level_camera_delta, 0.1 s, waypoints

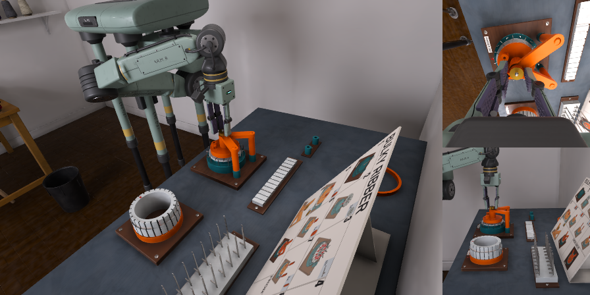R -40 378 670, 0 100 0, 71 0 -70, 30. Base. Camera 516, -6 55 83, 99 11 0

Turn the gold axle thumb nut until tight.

R500500499500468500500 B500500500
